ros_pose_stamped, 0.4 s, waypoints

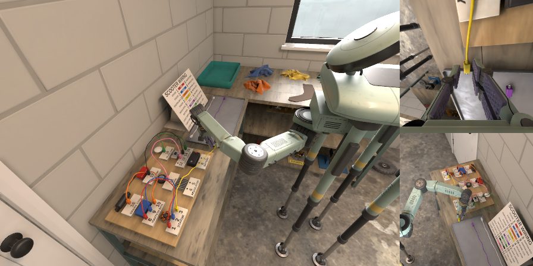R 662 41 52, -28 -15 -95, 95 -17 -26, 23. Base. Camera 439 808 812, 28 -71 -64, -94 -33 -5
pose: {position: {x: 0.6623, y: 0.0408, z: 0.0524}, orientation: {x: -0.749, y: -0.642, z: 0.158, w: 0.035}}
gripper: {position: 0.0234}
base: {forward: 0.0000, left: 0.0000, turn_left: 0.000}

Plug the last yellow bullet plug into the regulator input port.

pose: {position: {x: 0.6598, y: 0.0438, z: 0.0351}, orientation: {x: -0.745, y: -0.644, z: 0.167, w: 0.049}}
base: {forward: 0.0000, left: 0.0001, turn_left: 0.000}
